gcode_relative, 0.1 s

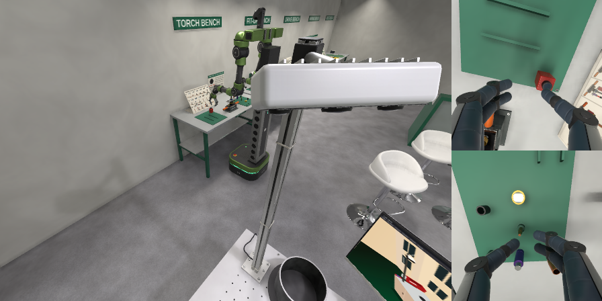R 495 -436 893, 1 -1 -100, -4 100 -1, 22, tips 0 -20 145, 12 19 147, -12 19 146. L 509 162 913, -1 0 -100, 99 14 -1, 47, tips 0 32 146, 12 -32 146, -12 -31 146. Base. Camera -1060 1830 1866, 51 -63 -59, -77 -64 1

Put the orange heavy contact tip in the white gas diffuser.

T1 G91 G1 X0.3 Y-2.3 Z-1.7 A0.0 B-0.1 C-0.3 S21.9
T2 G91 G1 X0.0 Y0.0 Z0.0 A0.0 B0.0 C0.0 S46.7
